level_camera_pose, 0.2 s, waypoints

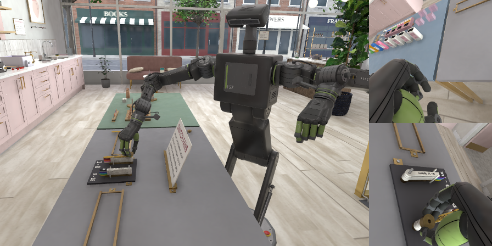R -236 501 1043, 0 100 0, -57 0 -82, 17, tips 15 31 124, 24 63 125, 5 64 125, -10 43 56, -22 42 51. L 371 295 707, 0 100 -1, 74 1 68, 8, tips 17 -30 107, 18 -64 108, 7 -43 74, -10 -40 66, -22 -39 60. Base. Camera 561, 1 32 95, 100 -2 0
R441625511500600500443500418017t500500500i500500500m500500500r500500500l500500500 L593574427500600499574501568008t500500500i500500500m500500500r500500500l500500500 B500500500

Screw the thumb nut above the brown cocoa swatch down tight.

R441625511500600500413500450001t502516495i498491497m500491497l500500501 Ll501500500
